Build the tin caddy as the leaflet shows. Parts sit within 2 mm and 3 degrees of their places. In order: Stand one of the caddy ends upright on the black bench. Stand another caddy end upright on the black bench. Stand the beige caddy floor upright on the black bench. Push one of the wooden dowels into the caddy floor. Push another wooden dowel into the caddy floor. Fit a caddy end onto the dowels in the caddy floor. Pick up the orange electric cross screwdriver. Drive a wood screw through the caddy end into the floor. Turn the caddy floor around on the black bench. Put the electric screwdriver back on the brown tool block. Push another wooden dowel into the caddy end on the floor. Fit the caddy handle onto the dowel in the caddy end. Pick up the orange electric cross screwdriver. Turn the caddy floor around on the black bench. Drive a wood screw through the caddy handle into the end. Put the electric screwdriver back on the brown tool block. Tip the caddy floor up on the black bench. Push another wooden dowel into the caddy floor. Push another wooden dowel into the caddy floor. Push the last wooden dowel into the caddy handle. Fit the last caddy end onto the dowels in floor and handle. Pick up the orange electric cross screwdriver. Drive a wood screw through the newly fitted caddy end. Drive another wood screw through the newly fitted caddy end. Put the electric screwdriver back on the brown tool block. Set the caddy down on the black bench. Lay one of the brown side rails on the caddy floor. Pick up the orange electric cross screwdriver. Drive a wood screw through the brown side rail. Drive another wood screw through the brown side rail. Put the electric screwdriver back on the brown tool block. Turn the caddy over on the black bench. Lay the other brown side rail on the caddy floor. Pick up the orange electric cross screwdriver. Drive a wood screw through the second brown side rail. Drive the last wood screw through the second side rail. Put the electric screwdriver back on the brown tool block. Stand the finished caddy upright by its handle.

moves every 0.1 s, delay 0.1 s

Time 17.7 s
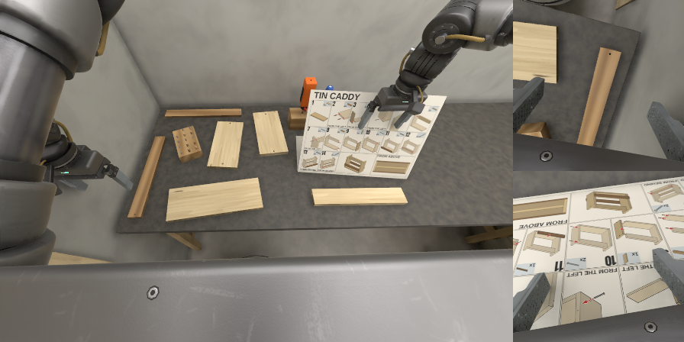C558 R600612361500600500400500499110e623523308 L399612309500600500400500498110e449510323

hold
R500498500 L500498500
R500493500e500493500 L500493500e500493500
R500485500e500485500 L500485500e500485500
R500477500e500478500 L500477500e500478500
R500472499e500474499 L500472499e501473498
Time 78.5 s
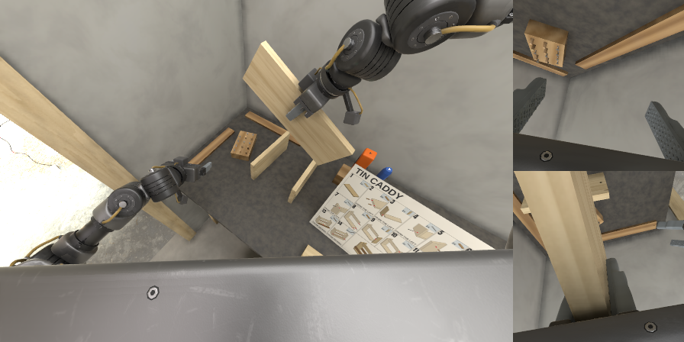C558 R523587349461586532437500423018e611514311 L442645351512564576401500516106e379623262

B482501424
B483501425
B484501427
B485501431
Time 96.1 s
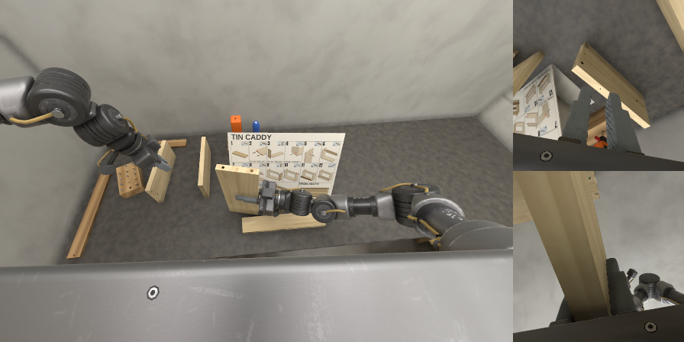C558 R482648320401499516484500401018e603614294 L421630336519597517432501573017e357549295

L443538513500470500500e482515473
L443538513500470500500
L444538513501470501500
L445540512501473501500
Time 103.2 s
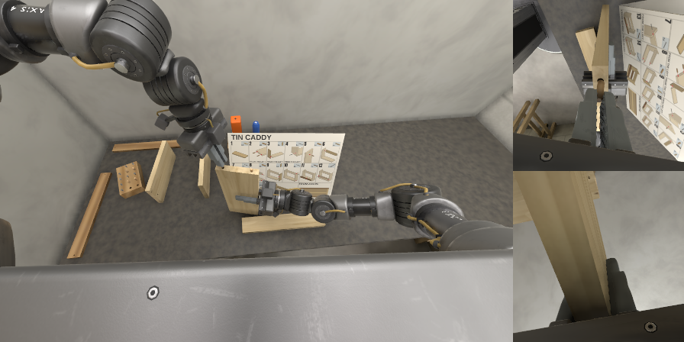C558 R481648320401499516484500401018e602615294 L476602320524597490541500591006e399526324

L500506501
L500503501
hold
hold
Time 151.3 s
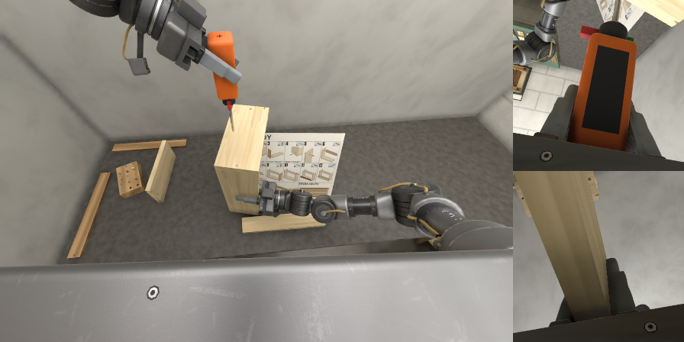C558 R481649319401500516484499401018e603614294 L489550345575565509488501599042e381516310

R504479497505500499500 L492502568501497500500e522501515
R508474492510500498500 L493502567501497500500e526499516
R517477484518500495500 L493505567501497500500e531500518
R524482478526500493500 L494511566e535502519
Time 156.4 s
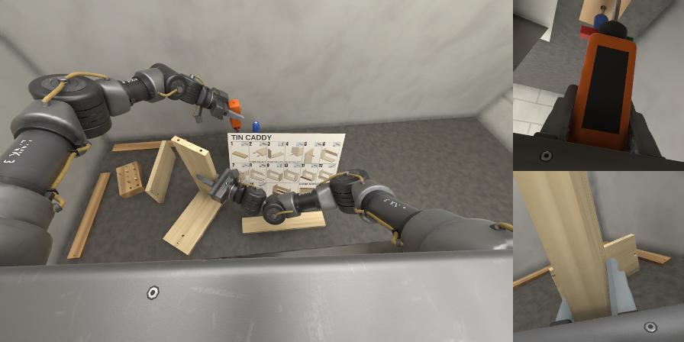C558 R448645339413501549549500587018e564616305 L485630398574565518477500597042e409562328

hold
hold
hold
L500501500
L500504500500500501500
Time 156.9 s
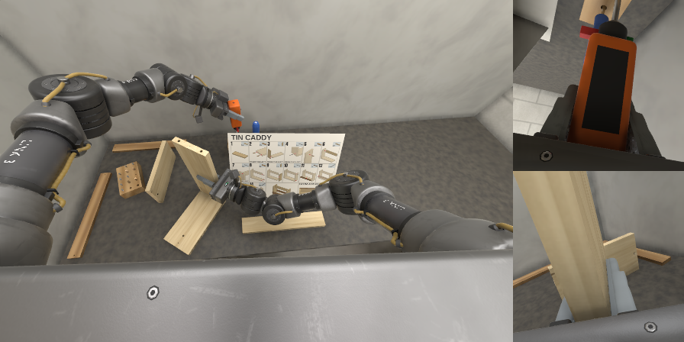C558 R448645339413501549549500587018e564616305 L485630398574565518477500597042e409562328

L500509500
L500512500
L500515499
L500515499
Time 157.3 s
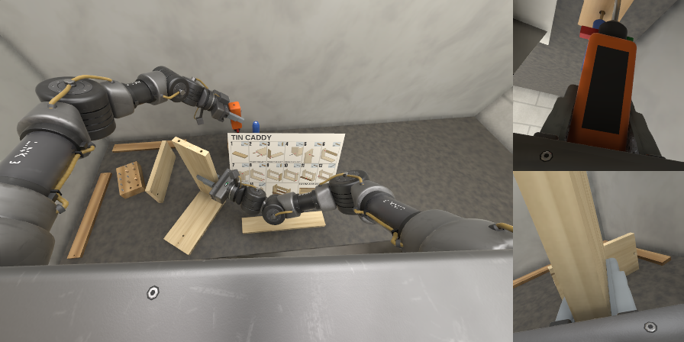C558 R448645339413501549549500587018e564616305 L485634398574565518477500597042e411565328

L499512499
L499510499
hold
L500509500
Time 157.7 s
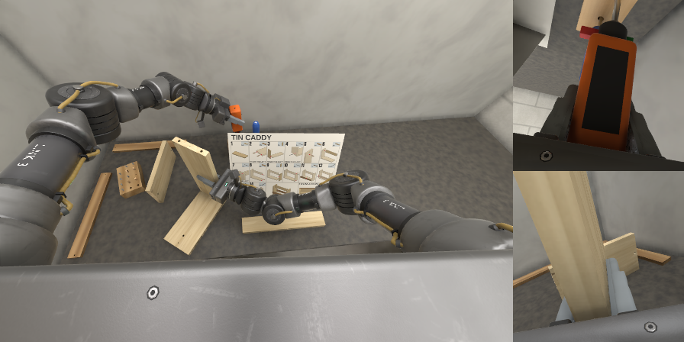C558 R448645339413501549549500587018e564617306 L485638399574565519477499597042e412568329

hold
hold
L499498499499499500500
hold
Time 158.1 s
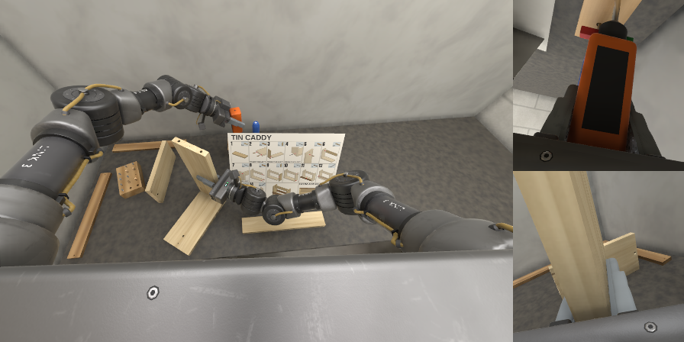C558 R448645339413501549549500587018e564617305 L485639398574565519476499597042e412568328

L499500499499500500500
L500503499
L500509499
L500516499
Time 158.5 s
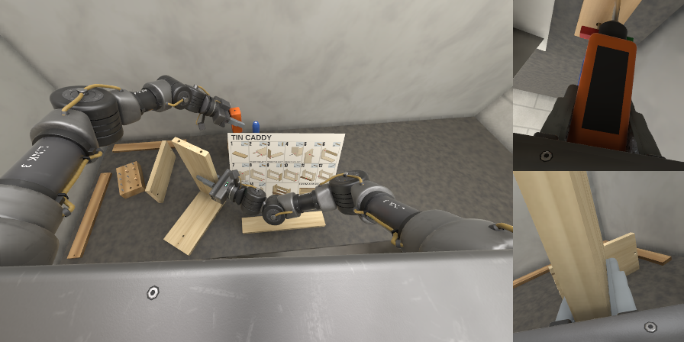C558 R448645339413501549549500587018e564617305 L485639398574565519476499597042e413569328

L500522499
L500522499
L500517499
L499509499
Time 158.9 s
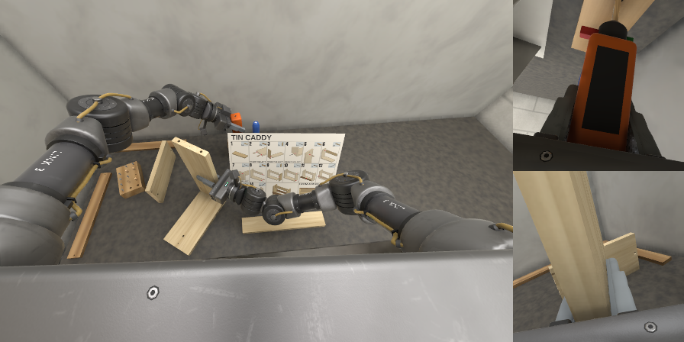C558 R448645339413501549549500587018e564617305 L485648398574565518476499597042e417574327

L500503499
hold
hold
L500500499499500500524
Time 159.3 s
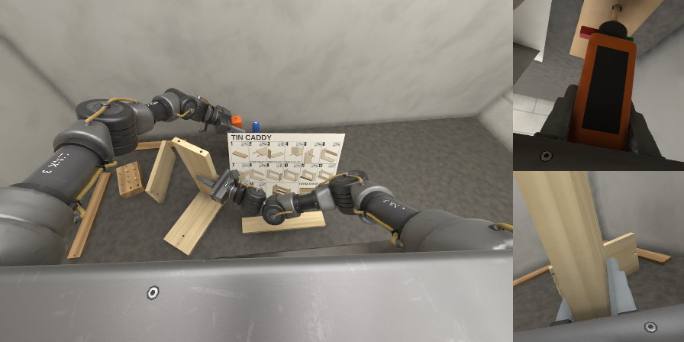C558 R448645339413501549549500587018e564617305 L485649398573565519476499597042e418575327

hold
hold
hold
hold
hold
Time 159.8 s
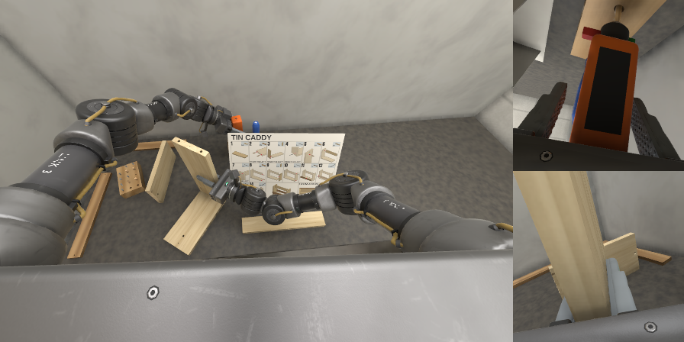C558 R448645339413501549549500587018e564617305 L485649398574565518476500597066e418575328

L495496499
L485488497
L472476494
L460465490
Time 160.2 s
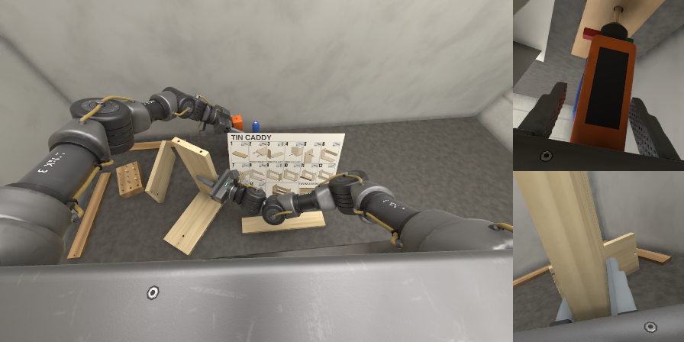C558 R448645339413501549549500587018e564617305 L481646397573565518476500597066e410571327

L451465486499499501460e444468487
L445474482498498503460
L442491478497496506460
L438504476496495508461
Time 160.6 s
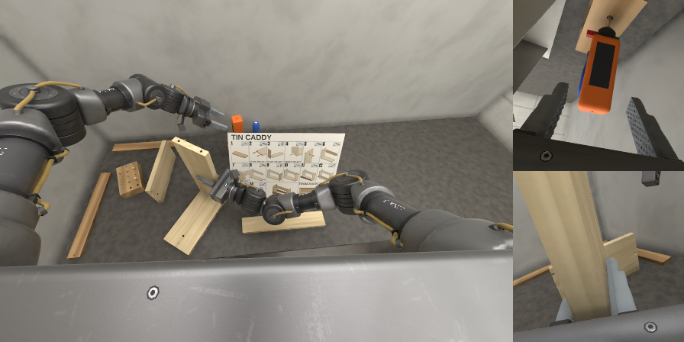C558 R448645339413501549549500587018e564616306 L462634392571568519474500597048e388560321

L437512475495494510500
L437515474494493510500
L437516474494493510500e469490476
L436517473495493510500e471488478
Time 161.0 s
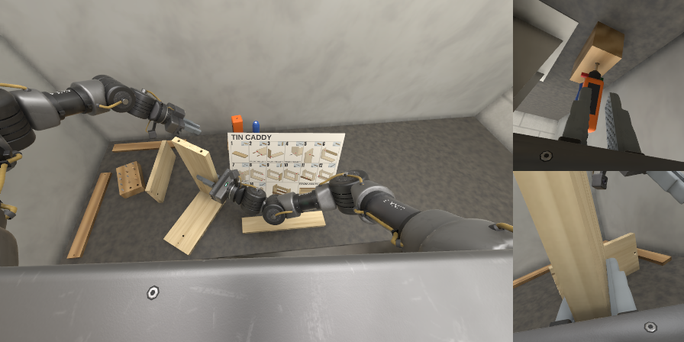C558 R448645339413501549549500587018e564616305 L436639382560578521465502594017e373557312

L436518473495493511500e474491478
L437518474495493511500e477494478
L437519474495494510500
L437520474495493510500
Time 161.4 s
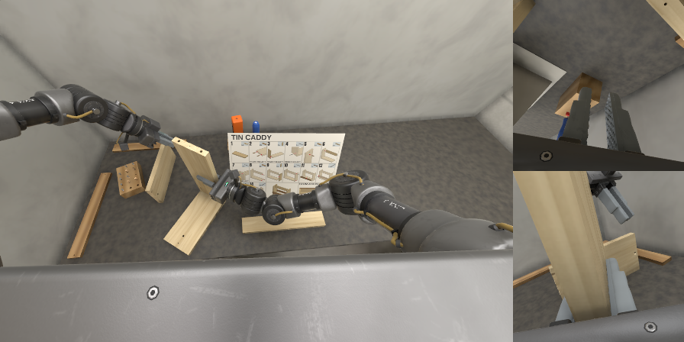C558 R448645339413501549549500587018e564616305 L411646372546587520455502590017e363554303

L439524474495493510500
L440529475495493510500
L444533477495494509500
L447539477495494509500e497513494
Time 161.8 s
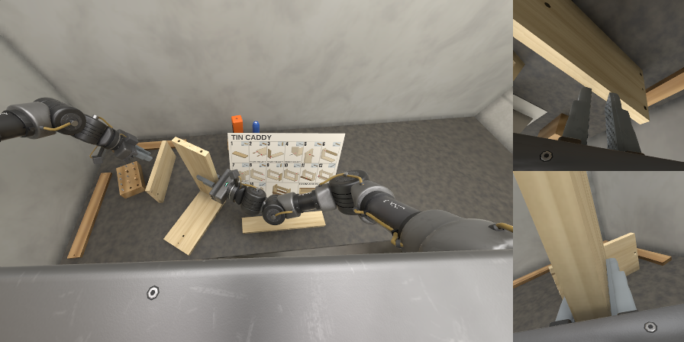C558 R448645339413501549549500587018e564616305 L386656362532593518447501585017e358557296

L454537480496495508500e500512497
L464530485498496506500
L477519490499498504500
L489509495499499502500
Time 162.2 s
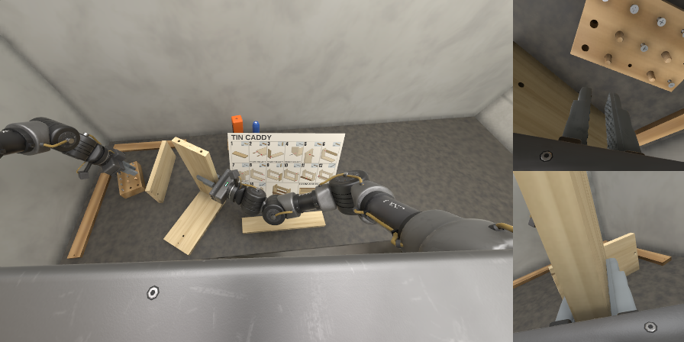C558 R448645339413501549549500587018e564617305 L369669355522596516442500581017e358562295

hold
hold
hold
hold
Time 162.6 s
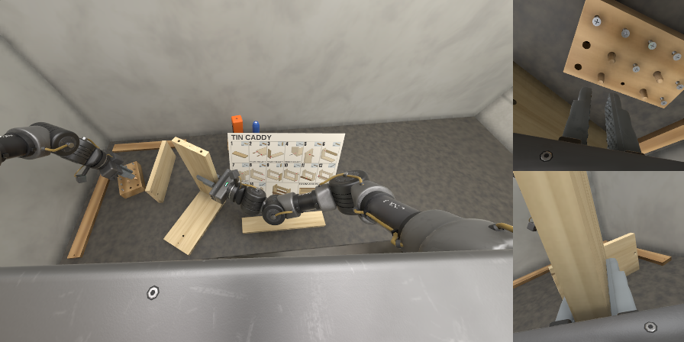C558 R448645339413501549549500587018e564617305 L367671354521597515441500581017e358562295

L500500501
L500501502
hold
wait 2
L501505500
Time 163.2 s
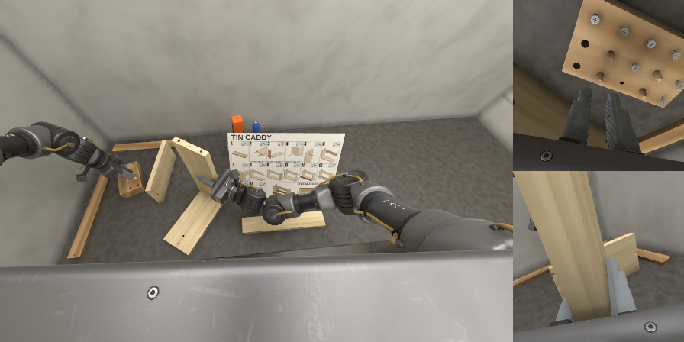C558 R448645339413501549549500587018e564617305 L367671354521597515441500581017e358562295

L501510500
L501515500
L500517500
L500514500
